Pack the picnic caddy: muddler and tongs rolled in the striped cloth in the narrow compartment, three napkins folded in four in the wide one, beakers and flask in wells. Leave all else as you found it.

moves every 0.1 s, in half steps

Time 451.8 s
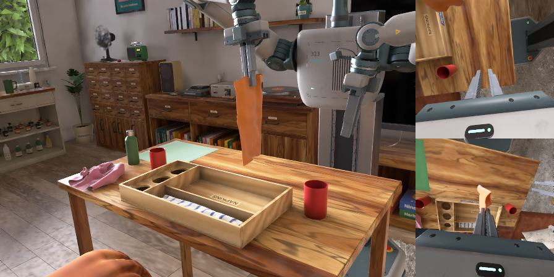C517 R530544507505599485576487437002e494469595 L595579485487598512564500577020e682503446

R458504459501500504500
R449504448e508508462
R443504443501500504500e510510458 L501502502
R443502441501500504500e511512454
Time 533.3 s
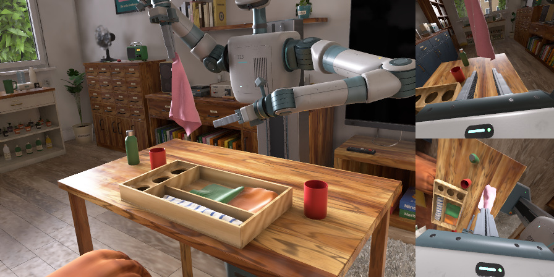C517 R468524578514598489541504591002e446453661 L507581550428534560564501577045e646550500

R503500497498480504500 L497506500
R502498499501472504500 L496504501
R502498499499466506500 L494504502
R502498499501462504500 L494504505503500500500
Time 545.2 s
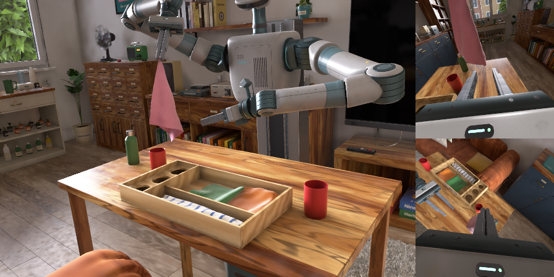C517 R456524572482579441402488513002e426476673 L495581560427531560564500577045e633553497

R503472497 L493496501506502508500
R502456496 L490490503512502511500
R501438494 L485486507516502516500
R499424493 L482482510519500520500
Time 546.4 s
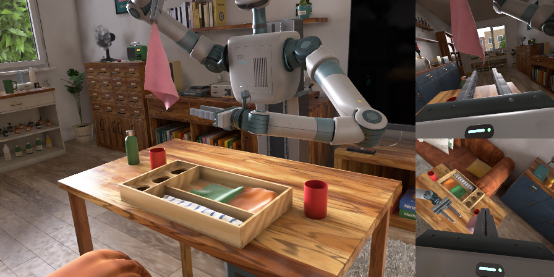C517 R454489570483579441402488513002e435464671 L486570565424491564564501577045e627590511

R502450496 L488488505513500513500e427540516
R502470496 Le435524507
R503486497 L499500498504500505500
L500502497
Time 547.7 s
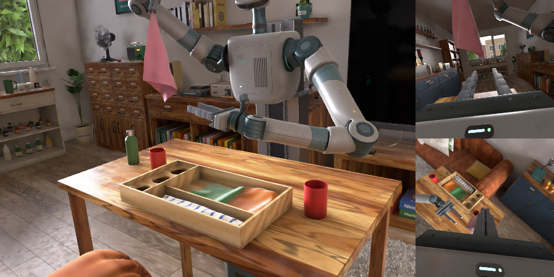C517 R454483570482579441402488513002e437461670 L484568566425483563564501577045e624599516

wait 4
L500504500
L497504503
L486500509499500498500
L477498516497500497500
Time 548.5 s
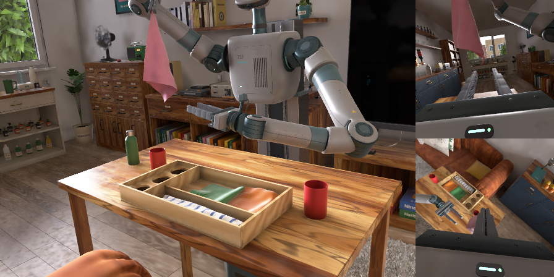C517 R454483570482579441402488513002e437461670 L483568567425483563564501577045e623599516

L463494525496500495500e406454458
L456494531498500494500e395448454
L450492534498500494500e387440454
L447492536496500495500
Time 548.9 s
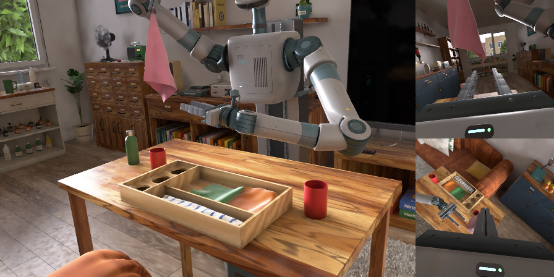C517 R454483570482579441402488513002e437461670 L476567572424486564564500577045e616595512

L448490538496500495500
L447492539
L447492539
L447492539
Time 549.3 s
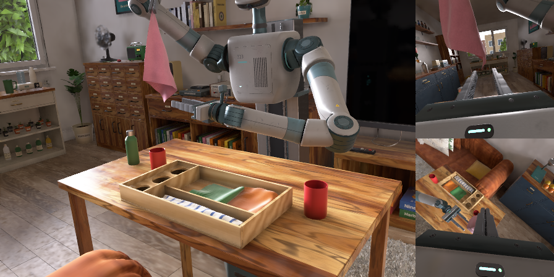C517 R454483570482579441402488513002e437461670 L467565579424489564564501577045e605591509

L448492540
L449492539
L454494535
L462496529
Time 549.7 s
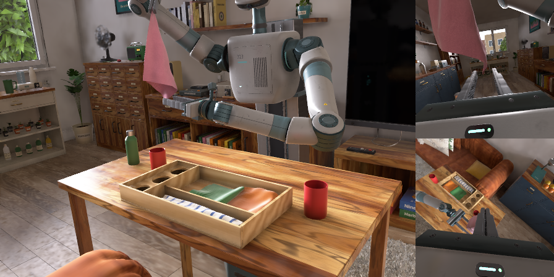C517 R454483570482579441402488513002e437461670 L458563586424489564564501577045e594588509

L474498519
L485498510
hold
hold
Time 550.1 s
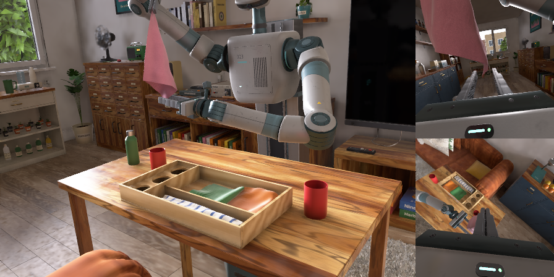C517 R454483570482579441402488513002e437461670 L455562588424489564564501577045e590587509

hold
L502502499500500500460
L502502499500500500460
L502502499500500500472
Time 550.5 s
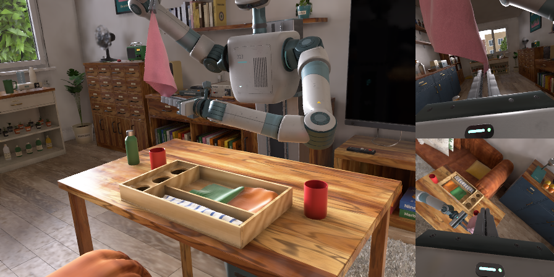C517 R454483570482579441402488513002e437461670 L455563588424489564564501577002e589586509

hold
hold
hold
R501500502 L503500495500500497500
R497502505499498498500 L506498492499500496500
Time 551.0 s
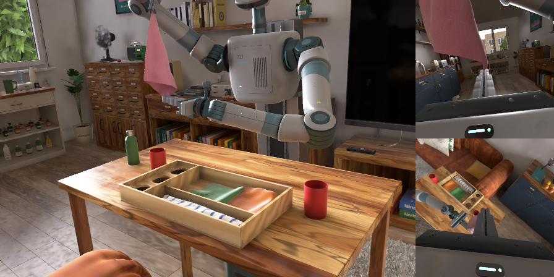C517 R454483570482579441402488513002e437461670 L455563589424490564564501577002e589586508

R487508516499496496500 L517492486494500489500
R478512526498492494500 L528488480487500485500
R469518538498490491500 L538478471482500478500
R463522546498488491500 L546476465478502474500
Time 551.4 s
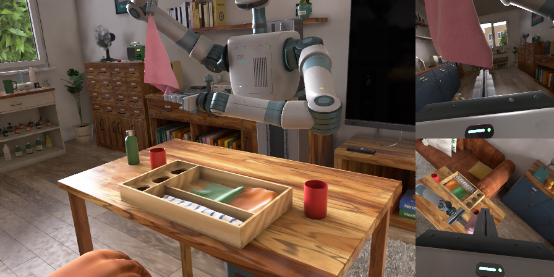C517 R451485574487578439401491510002e433466675 L458560586423499564564501577002e592569500

R458524550498486488500 L552472460477502469500
R457526551498486488500e445606618 L555470457476502468500
R455526553498486488500e450608619 L557468456473500468500
R455528555498486488500e457608618 L557468459473500468500
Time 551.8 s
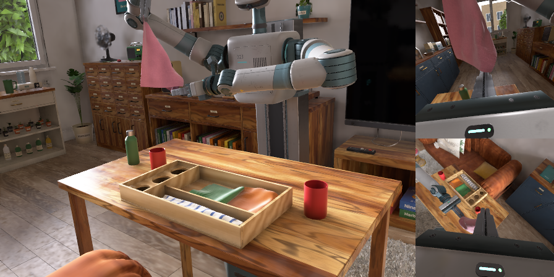C517 R443489582496578438400497502002e427475686 L466556580425521562564500577002e598534492

R456530554498486488500 L555468460472500466500e460268533
R458534553497486487500 L552468462472502466500e459288544
R463542546497484487500 L546468465472502466500
R469550541495484488500 L541466468473502468500
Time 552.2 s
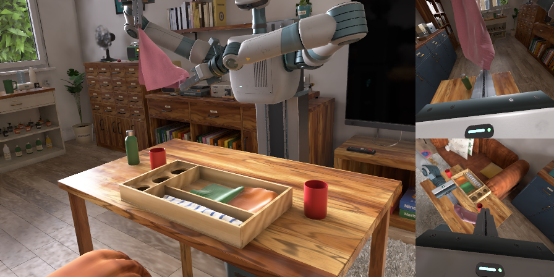C517 R436494591507577436400504494002e422486696 L475551574431544557564501577002e605506495

R475560536495482488500 L537464472473500468500
R481566531495482488500 L534464475473500468500
R483572530495482488500 L533464478472500466500
R484572528495484488500 L531466477472500466500e415358583
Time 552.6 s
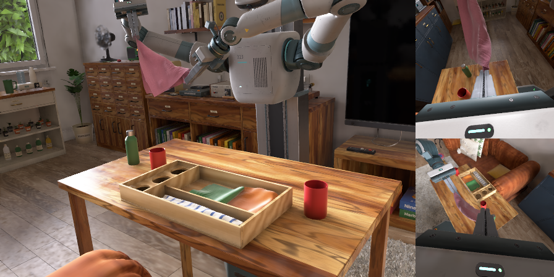C517 R431505598519574435402511484002e420499705 L480545570441564549564500577002e606486502

R484574528494484489500 L531466477472500466500e409368585
R484574528494484489500 L531466477473500468500e406378588
R486574527493484488500 L532466479473500468500
R486574524493484488500 L530466480473500468500
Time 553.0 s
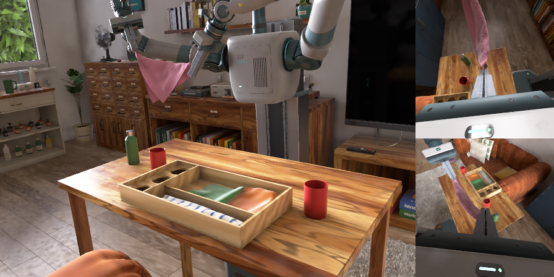C517 R428517603529570435405516474002e419509713 L485539567454581538564500577002e604471511

R491574520493484488500 L529468481472500466500
R497576515494484489500 L523470484472500466500
R506578508494484492500 L515472487472500466500e371436586
R513578503494484492500 L511476491473500468500
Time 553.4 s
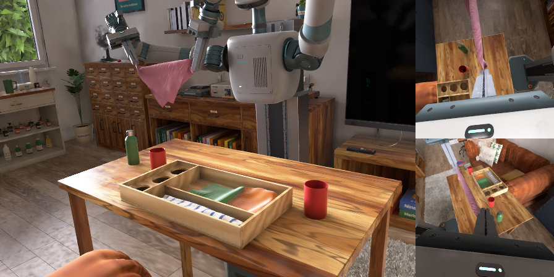C517 R427530606540565435409520465002e420518720 L488534565471593524564500577002e598460520

R516578497494484492500 L508478494473500468500
R519580495494486492500 L508478494473500468500
R519580495492486494500 L506478495473500468500
R519580495492486494500 L506476495472500469500
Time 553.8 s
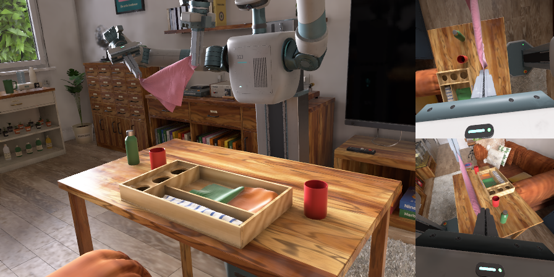C517 R429543606548560436413523456002e421524723 L489530564489599509564500577002e587454529

R519578495492486494500 L506478495472500469500e355460620
R519578495492486494500 L506478495472500469500e356468624
R519572495492488494500 L506480495476498471500e361478617
R517564496493490495500 L506484495478498474500e369490608
